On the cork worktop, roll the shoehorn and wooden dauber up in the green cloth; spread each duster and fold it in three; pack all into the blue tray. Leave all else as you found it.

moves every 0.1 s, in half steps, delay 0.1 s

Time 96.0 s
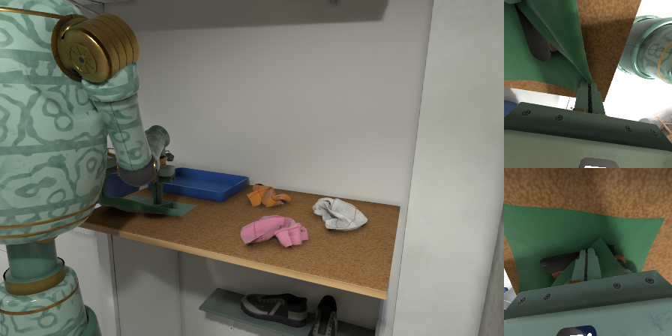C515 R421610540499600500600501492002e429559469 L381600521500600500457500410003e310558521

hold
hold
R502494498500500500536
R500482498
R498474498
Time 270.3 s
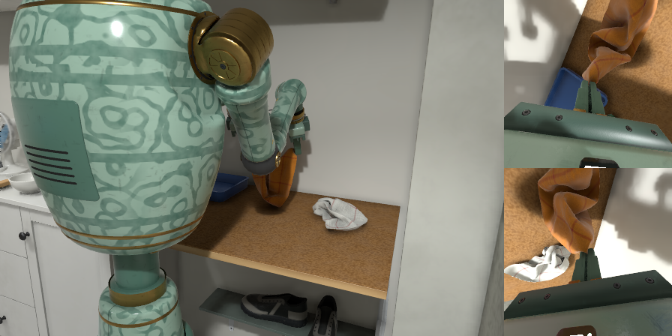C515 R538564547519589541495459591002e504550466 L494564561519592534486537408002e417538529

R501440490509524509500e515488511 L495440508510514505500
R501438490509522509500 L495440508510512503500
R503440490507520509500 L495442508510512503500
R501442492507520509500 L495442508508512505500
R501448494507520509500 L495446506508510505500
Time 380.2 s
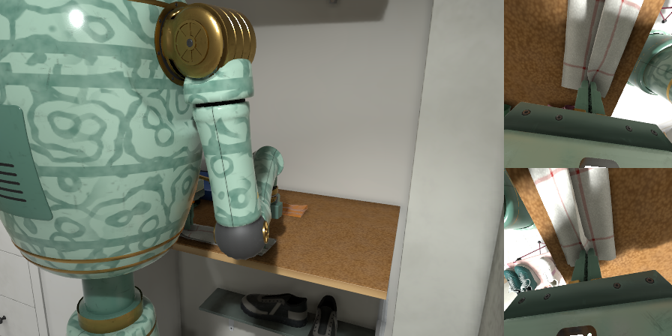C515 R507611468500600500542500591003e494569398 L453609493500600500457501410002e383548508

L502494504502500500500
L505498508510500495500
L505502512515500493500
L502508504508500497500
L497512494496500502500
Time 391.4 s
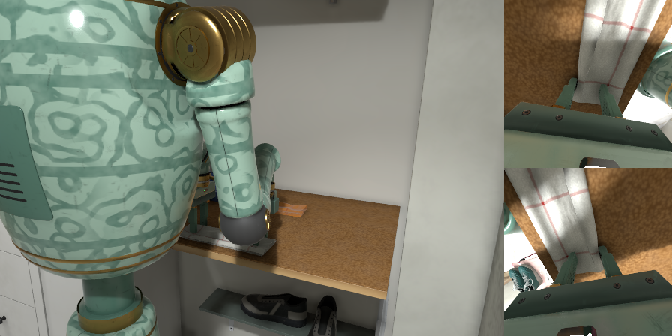C515 R505612476498600496542505590042e495568408 L460611496498600495458495410042e390547509

R495502490500500500497 L495502492500500500497
R495502490 L495502492
R497502492500500500497 L495502490500500502497
R497502492 L495502490
R497502494500500500497 L497502494500500500497
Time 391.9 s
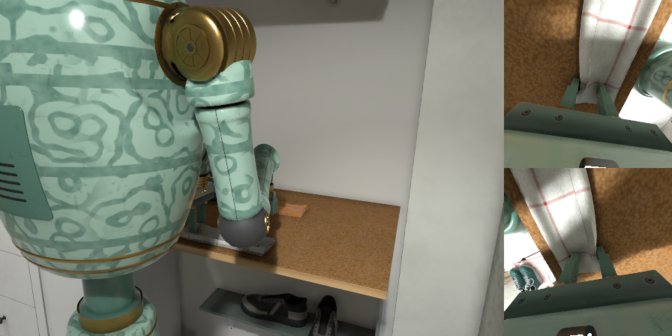C515 R504612475498600496543505590033e495568406 L459611494498600496458495410033e390547508

hold
R500502498500500500497 L500502500500500500497
hold
R500502500500500500497 L500502500500500500497
hold
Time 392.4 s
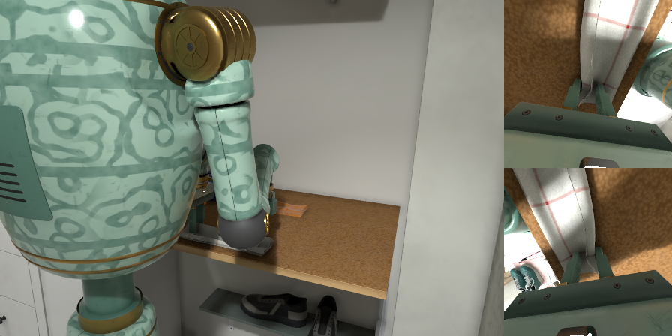C515 R503611474498600496543505590027e495568406 L459611494498600496457495410027e390547508

R502502500500500500497 L500502500500500500497
hold
R502504502500500500497 L500502502500500500497
Le497506494
R502502500500500500497 L500502502500500500497
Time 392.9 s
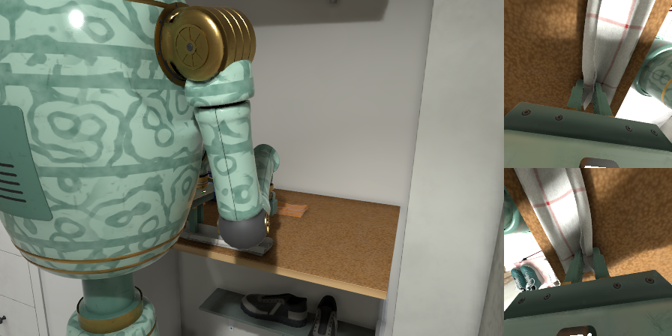C515 R503612474498600495543505590019e495568406 L459611493498600495457495410019e390547508

hold
R502504502502500500497 L500502502500500500497
hold
R500504500500500498497 L500504500500498500497
hold
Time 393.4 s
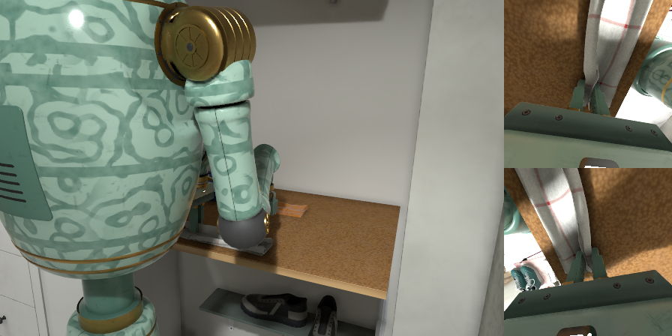C515 R503611474497600496543505590014e495568406 L459611493498600495457494410014e390548508

R500504500500500500497 L498502502500500500497
hold
R502504500500500500497
hold
hold
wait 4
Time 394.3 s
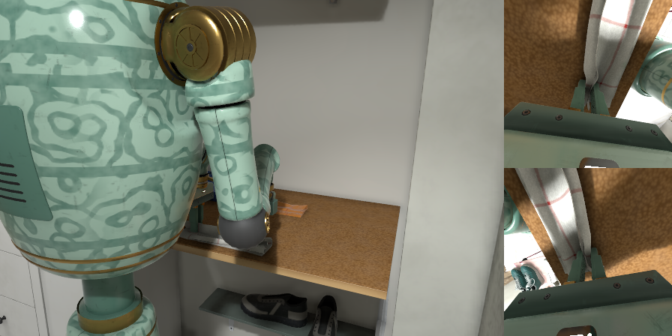C515 R503611474497600495543505590012e495568406 L459611494498600495457494410012e390548508

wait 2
R500502498500500498496 L498502500502500500496
L498502498
hold
R500502496 L498502498
R500502496500500500497 L498502498500500502497
hold
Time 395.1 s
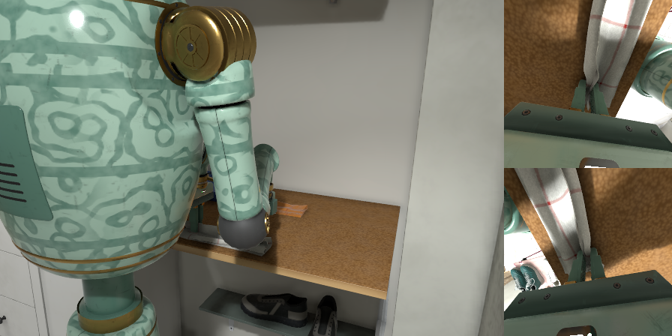C515 R503611474498600495543505590010e495568406 L459611493498600496457495410011e389548507

L498502498500500500497
hold
hold
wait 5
R500496498 L498496500
R500490498 L498490500
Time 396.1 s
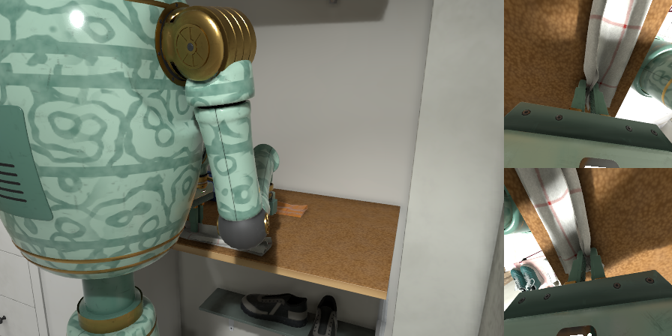C515 R503611474498600496543505590010e495568406 L459611493498600496457495410010e389548507

R502484500500500500497 L498484500500500500497
R502480502 L500482502
R500476502500500500497 L500478504500500500497
R500474502 L500474504
R502470504 L501470506
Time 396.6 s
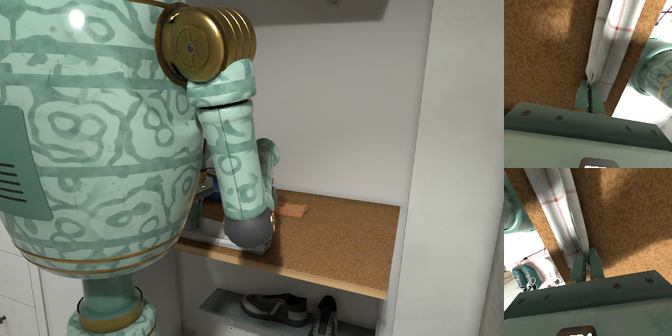C515 R503607474498600496543505590008e498567406 L459607494498600496457495410004e389546509

R503466510502500500500 L503464510502500500504
R506458520504500498500 L506458524504502500500
R507450530506502497500e539482529 L507450536506502497500
R507446540510504495500e535480533 L510446545510502495500
R508446543512504495500 L510448551512504495500
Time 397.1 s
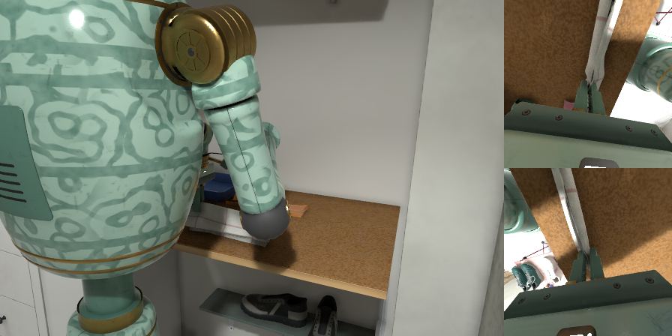C515 R504597478499600499543502590008e506564411 L460596499500600498457498410004e390541514

R508452545512504495500 L511454553512504495500
R508462547510502495500 L511462553510504495500
R510468551510502495500 L513468557510504495500
R511472555512504495500 L513472563512504495500
R511474559511504493500 L514474567514502495500
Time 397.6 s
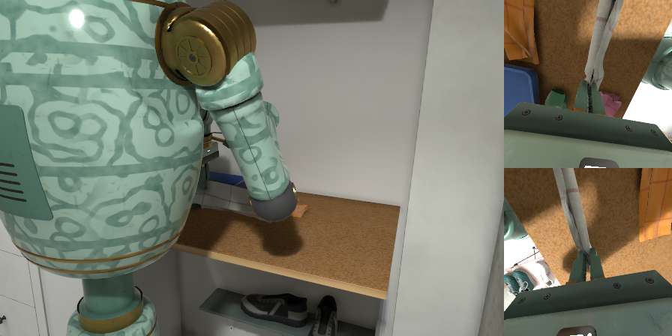C515 R507585491504600508546491588008e509560421 L464585513504600508454509412004e390533519

R511476559511504493500 L514478567513502493500
R511480557511504493500 L514482565511504493500e498496502
R511484553511504493500e477488534 L513482561509504493500e500498502
R510484545510504495500 L512484549510502495500
R507488534508502495500 L509488537508502497500
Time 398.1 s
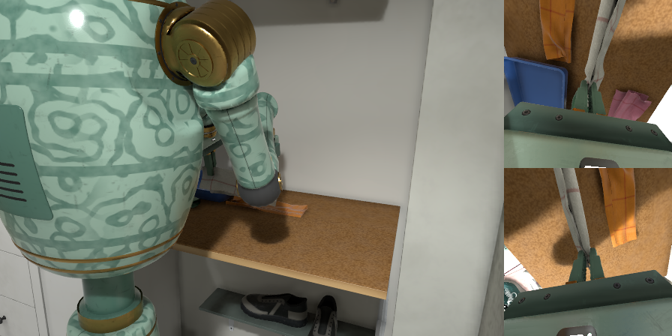C515 R510579507510598518548479585008e502557432 L467579531510598517452520415004e390531521

R504494518 L506492520504502498500
L501498506
L498500500
R500498498500500500497
hold
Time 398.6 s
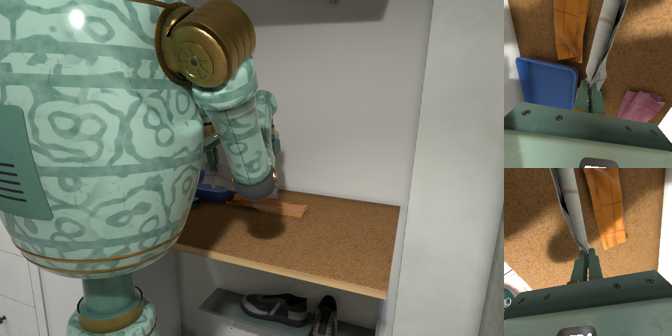C515 R511578512512597521549476584005e500555435 L469578536512597521451524416004e390530521

hold
R500500500500500500504
hold
hold
hold
hold
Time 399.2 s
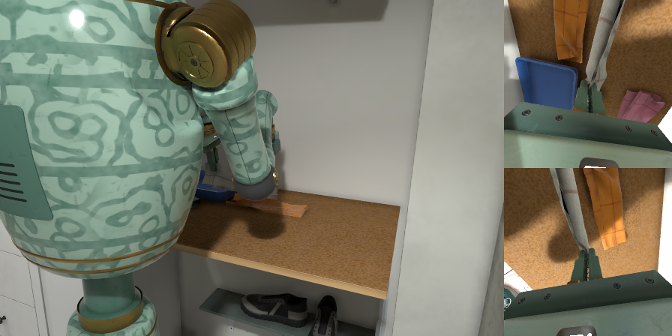C515 R511578512512597521549476584004e500555436 L469578536512597521451524416004e390530521

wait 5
B501502500
B503509502
B506521505
B510533507
B513544509
R496500502 B516552511
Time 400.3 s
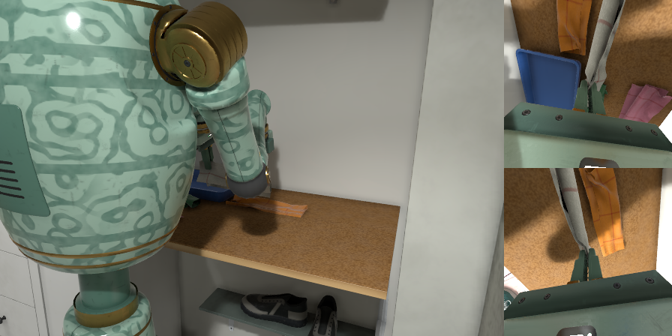C515 R504578519511597521548476585004e494555443 L462577542512597521452524416004e383530527

B517557512
B518560513
B518559513
B517558513
B515552511
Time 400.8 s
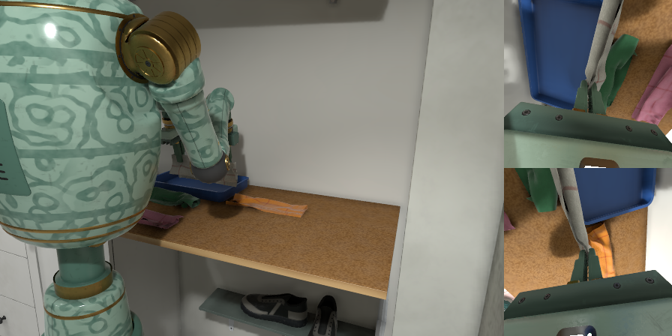C515 R477578545511597522544476587004e471555469 L433578567511597521456524413004e356530548

B513544509
B511534507
B507522505
hold
hold
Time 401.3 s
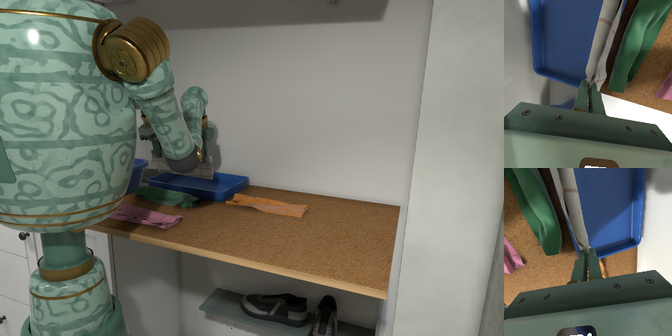C515 R457578564510597522541476588004e454555486 L413578584511597521459524412004e336530562

hold
hold
hold
hold
hold
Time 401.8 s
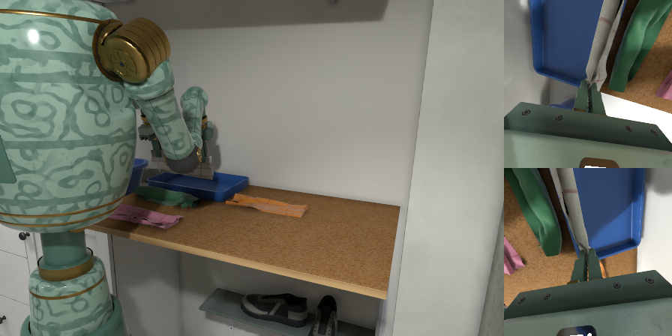C515 R457578564510597522541476588004e453555486 L413578584510597522459524412004e336530562

R504510502 L504510502
R505524508 L505524508
R505534514498500500500 L503536514
R505538516 L503540516500500500500
R507540515 L507540515498500500500
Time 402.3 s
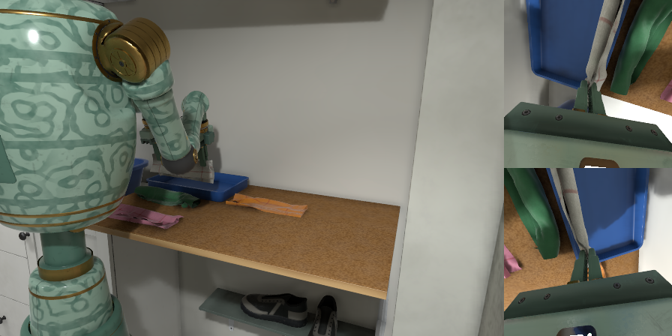C515 R458583565510597521541477588004e450556487 L414582586510597521459524412004e337532561

R507540515500502500500 L507538515
R507536515 L508534517500500500500
R509530515498500500500 L507532515500500500500
R507528515e501490514 L507530515498500500500
R510526517498500500500 L510528517
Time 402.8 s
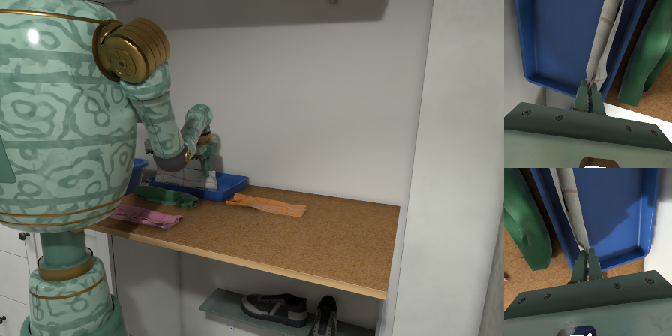C515 R460593569509598519542478588004e446555489 L416593590509598520459522412004e341535559

R510526517498500500500 L510526517498500500500
R508524519 L508524517498500502500
R508524519498500502500 L508522519498500502500
R510522519 L510522519
R510520517498500500500 L510522517498500500500
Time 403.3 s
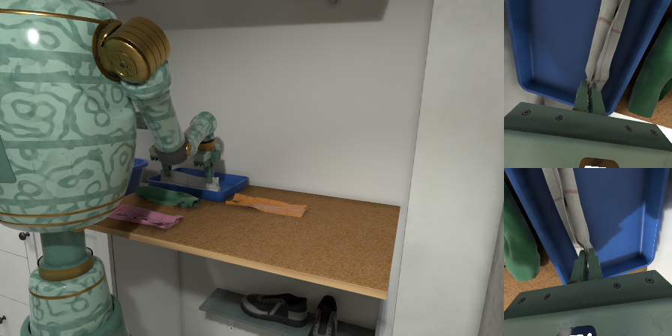C515 R462600575508598517542481589004e446551494 L418600595508598517458519411004e348535557

R510518517498500500500 L510518517
R507516515498500500500 L508516517498500500500
R507516515498500500500 L507514515
R507514515498500500500 L507514513
R507512513 L507514513500500502500
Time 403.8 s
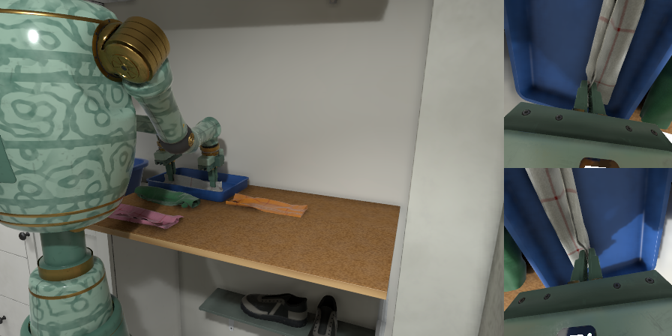C515 R465606579508599515542483589004e447544501 L420605600508599515458517411004e357533555

R505510512 L505512512498500502500
R505508508 L505506508
R502504504498500502500 L502502504
hold
R500502498500500500500
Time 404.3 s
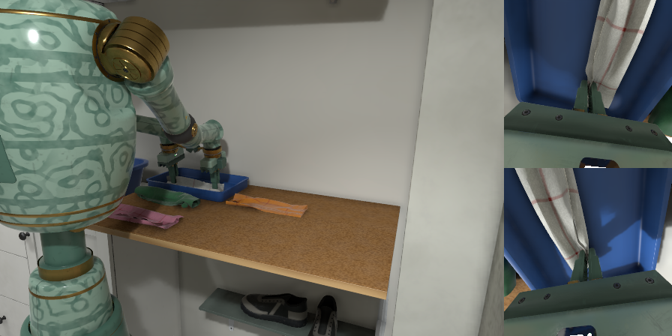C515 R466608582507599514542484589004e449538505 L422608603507599514458516411004e364531553

hold
hold
R502500502504500498522 L500498504504500498522
R503498506508500495500 L503496508510500495500
R503494508512500495500 L503494510512498495500
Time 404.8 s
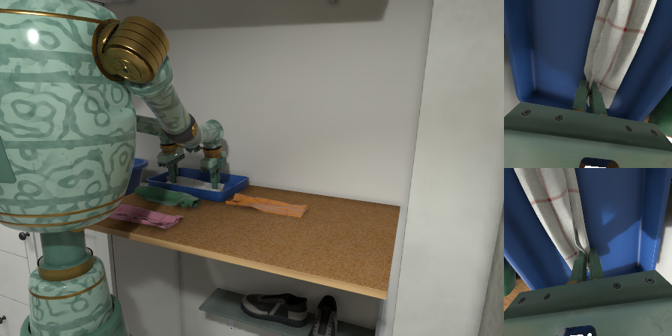C515 R466608583507599515542483589022e448539505 L422608603507599515458517411022e363532553

R503492508510500495500 L503494508510498495500
R502496502506500497500
hold
hold
hold
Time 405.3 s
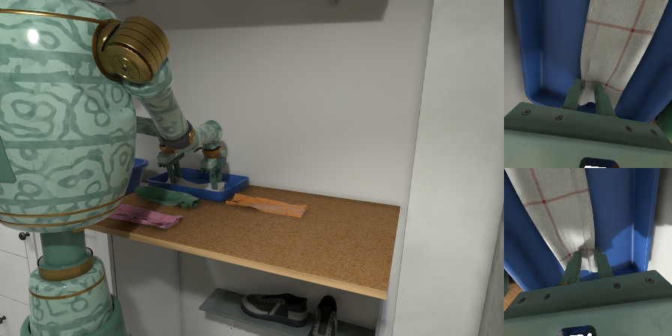C515 R467608584510597522541476588026e447543502 L422607605510597522459524412026e360533554

R503494506506500497524 L502494504506500497524
R505490510510500495500 L505490510510500495500
R503486510510500495500 L505484510512500495500
R503480508510500495500 L505480506510500495500
R500468500e501516486 L500468500
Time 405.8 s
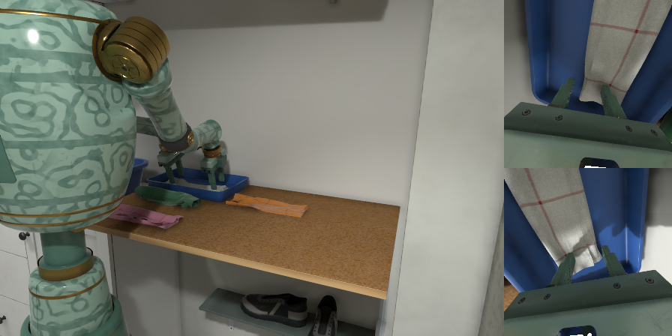C515 R468606586512596527541471587050e446544501 L423605606513595527460530413050e357533555

R495458490500500500500 L495458490500500500500
R490454481496500500500 L490454481498500502500
R486454475494500503500 L490454473494500503500
R477458470494500505500 L489458465492500503500
R473464466492500505500 L491462461492500503500
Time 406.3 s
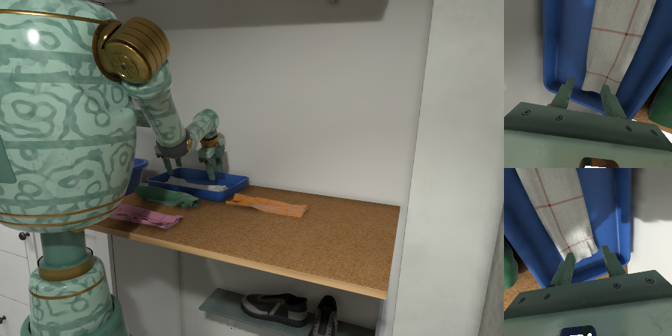C515 R466595583513595527540470586050e446548497 L422595603513595527460530414050e350533558

R473470468492500503500 L493468460492502503500
R476476476492500503500 L495476466494500505500
R487488485 L498488480496500502500
R495496494 L499496494
hold
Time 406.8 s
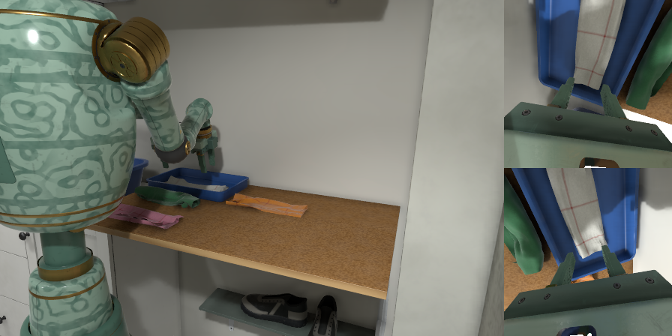C515 R460588576510597522541476588050e445551494 L420588595511597523459525412050e346532559

hold
R485500491498500504510e503504494 L497500486496500498510
R468502483497498506500 L491502471492500499500
R454504476497498510500 L486504459490502497500
R446504475497498512500 L486504453488502495500
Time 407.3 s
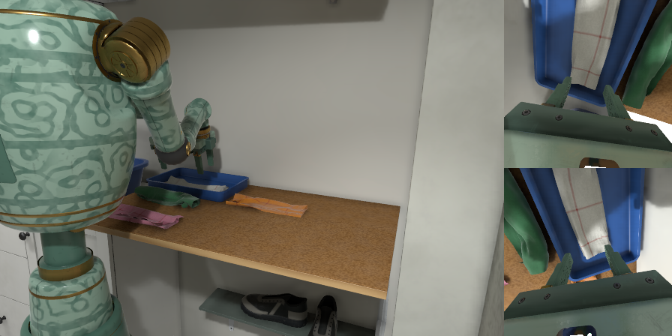C515 R457588574508598521541478588060e445551493 L419588592511597519459522411060e344533559

R443506471495498512500 L484504451488502495500
R445506469495498512500e488514481 L484506449486502495500
R451506468495498512500e502514480 L484508451486502497500
R457508468495498512500e510514479 L486510455488502497500e474506498
R469514467493498511500e508514479 L485514461490502497500
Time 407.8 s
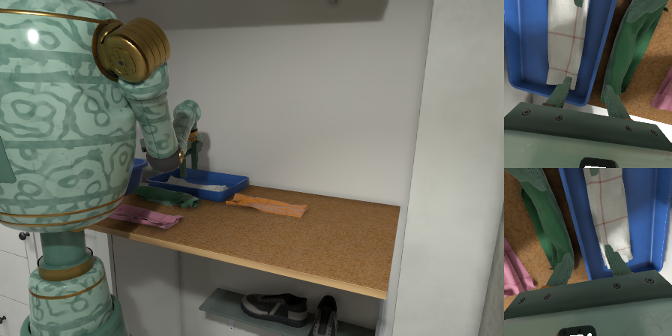C515 R442590567497598517542486590060e441555488 L415590579516598507458514410060e337536558

R479520468493500509500e500514480 L485518465490500499500
R483530469491500509500 L485530467488500503500
R485538469489500507500 L487538467488500505500
R490538473490500503500 L490536473490500505500
R492530481492500503500e503504490 L490530481492500505500
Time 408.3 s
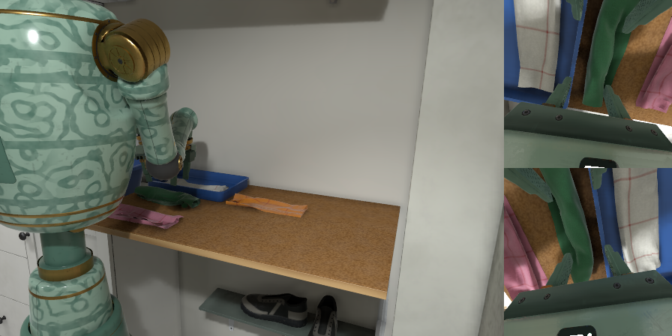C515 R436597558488599509542496590060e441559483 L411597569515599498458504409060e332539556

R495516488e510502495 L493518489
R500504496498500500500
hold
L500498500
hold
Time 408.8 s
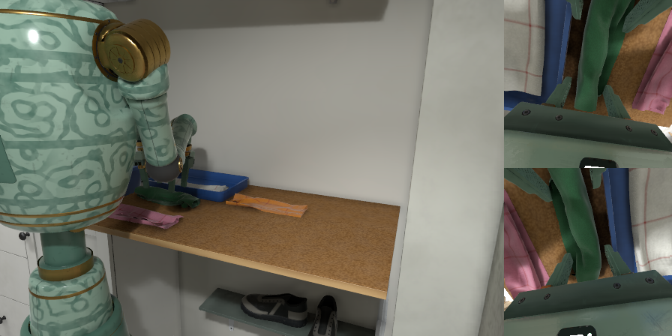C515 R435601555488599506543500591060e442560481 L410601567513599494458500409060e332541555

hold
hold
L502498500
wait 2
L500500498
hold
R500504500 L500504498
R500510500 L500510500
R498518498 L498516498
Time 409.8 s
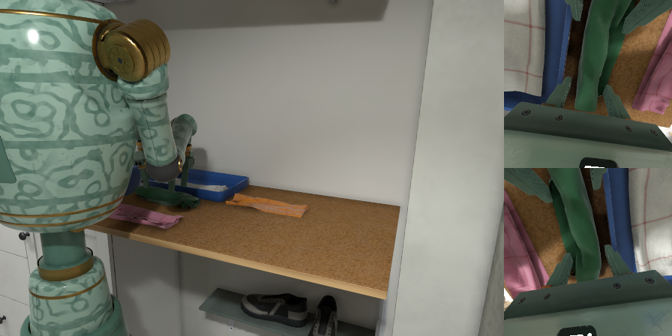C515 R435601556488599506542500591060e442560481 L410601567513599494458501409060e333541555

R500522498e499504494 L498522498
R500520498e506502495 L500522498
R500518498e508502495 L500518500
R500512498e506502497 L500512500
hold
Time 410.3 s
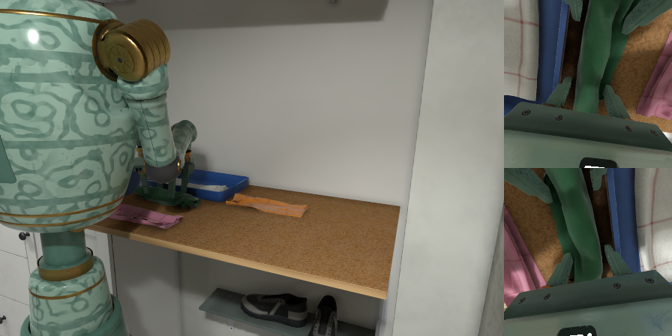C515 R435607555488599506542500591060e442560481 L410606567513599494458500409060e333543553

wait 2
R500500500
hold
R500502500 L500502498
R500506500 L500506498
R498510498 L500510500
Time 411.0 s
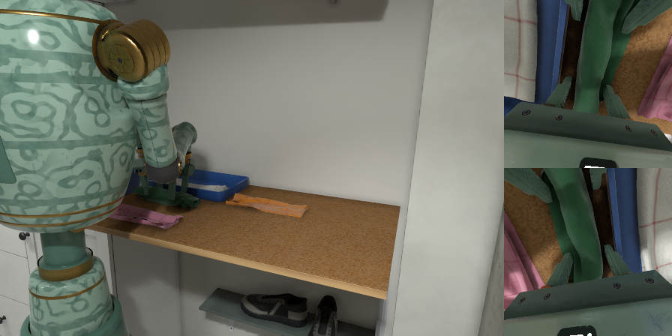C515 R435608555488599506542500591060e442560480 L410607566513599494458500409060e333543553

R498512498 L500510500
R500510500 L500510500
R500506500 L500508498
hold
R502502498 L500500500
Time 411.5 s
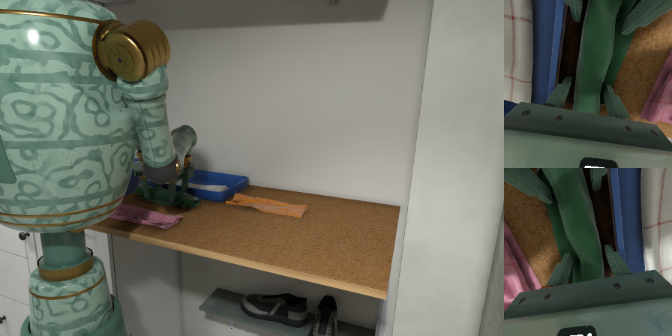C515 R435610555487599506542500591060e441560480 L410610566513599494458500409060e334544552

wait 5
R500498498
hold
hold
hold
R500498502500500500497 L500500500500500500497
R500498502500500500496
L500498502
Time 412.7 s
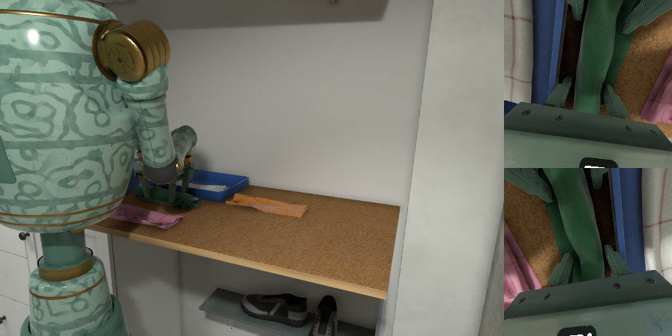C515 R435610555488599506542500591060e441561480 L410610566513599494458500409060e334544552

R500500500 L500498502500500500497
R500500502
R502500502500500500497 L502500502500500500497
hold
R500498500500500500497 L500498500500500500497
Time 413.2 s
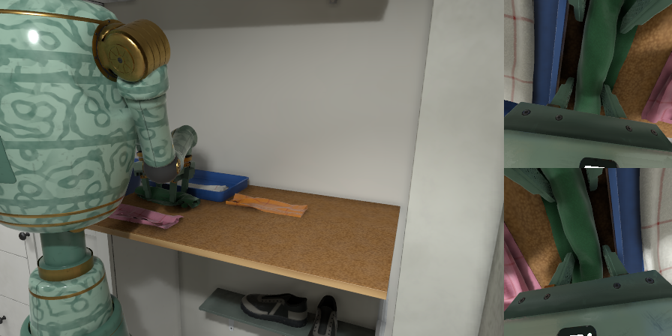C515 R435610556487599506542500591053e441560481 L411610567513599494458500409051e334544552

hold
R500500500500500500497 L500500500500500500497
R500500500 L500500500
R500500498500500500497 L500498498500500500497
R500498498
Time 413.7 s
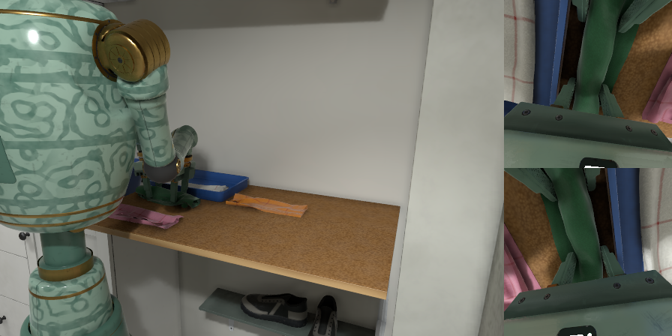C515 R435610556487599505542500591047e441560481 L411610567513599494458500409045e335544552

R500498498500500500497 L500500500500500500497
L500500500
R500500500500500500497 L500500500500500500497
hold
R500500500500500500497
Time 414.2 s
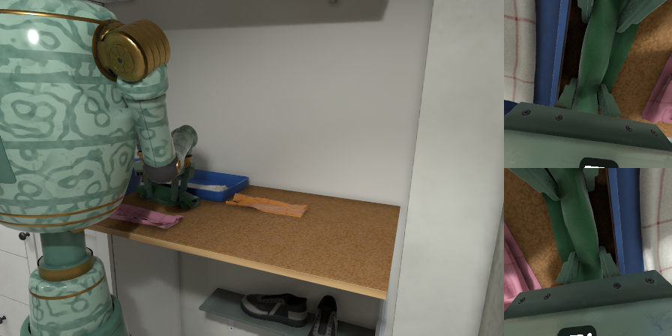C515 R435610556487599505542500591039e441560481 L411610567513599494458500409039e335544552

hold
R500500500502500500497
hold
R500500500500500500497 L500500498500500502497
hold
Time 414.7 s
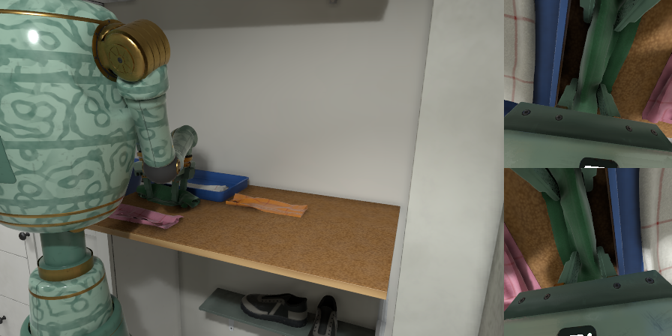C515 R435610556487599506542500591033e440560480 L411610567513599494458500409037e335544552

R500500500500500500497
hold
R500502500500500500497 L500498500500500498497
hold
R500500500500500500497 L500500500500500500497
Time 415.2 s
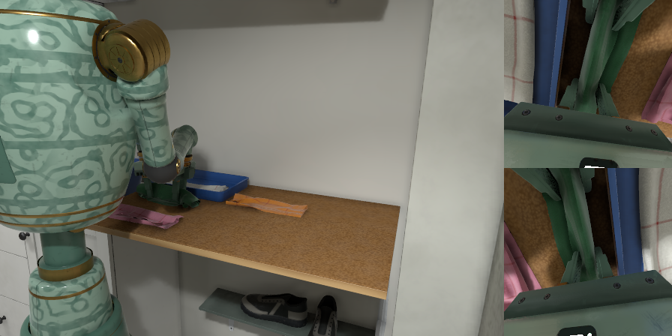C515 R435610556487599506542500591026e441560481 L411610567513599494458500409033e335544552

hold
R500498500500500500497 L500500500500500500497
hold
R500500500500500500497 L500500500500500500497
hold
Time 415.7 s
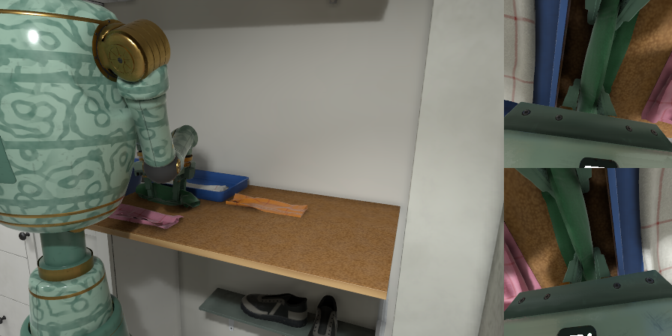C515 R435610556487599506542500591021e441560481 L411610567513599494458500409028e335544552

hold
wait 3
R500494498 L500494498
R500488498 L500490498
R500484500 L500484500
R500482500 L498482500
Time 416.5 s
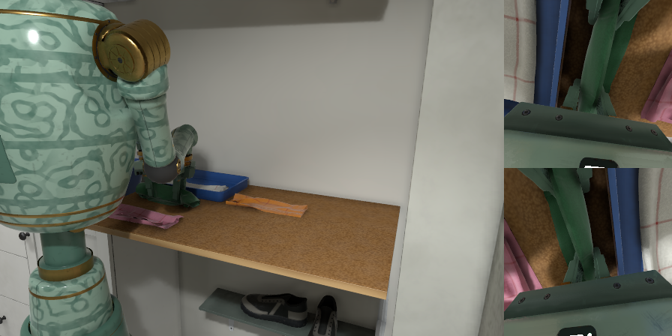C515 R435609556487599506542500591020e441560481 L411609567513599494458501409028e334544552

R500480500 L498480498
R500478500 L500480498
R500478500 L500478500
R500480500 L500478500
R500480500e514496503 L500480498
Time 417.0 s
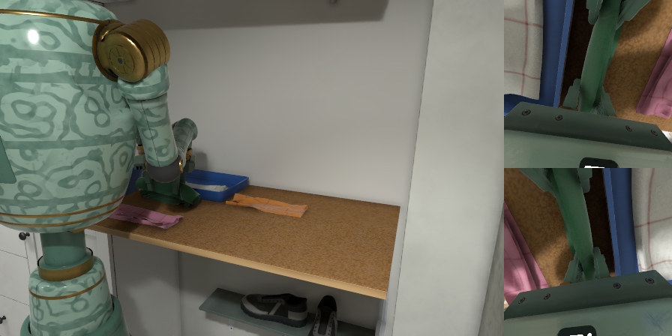C515 R435604556487599506542500591020e442560481 L411604567513599494458501409028e333542554

R500482498 L500482498
R500486498 L500486498
R500490500 L498490500
R500492500 L498494500
R500496500
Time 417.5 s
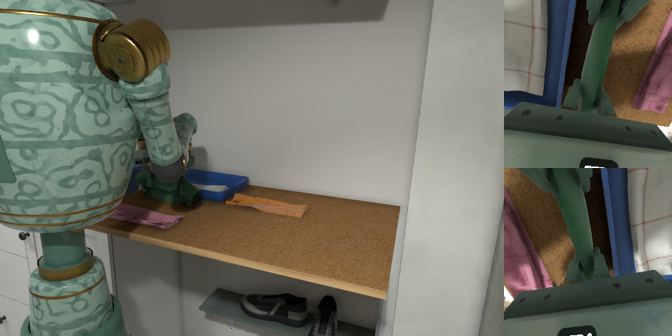C515 R435600556487599506542500591020e445559482 L411600567513599494458500409028e333540555

hold
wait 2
R500496500 L500498500
R502486502502500498500 L502486502
R504472504504500498500 L502472504502500500500
R505462506504500498500 L505462506504502500500
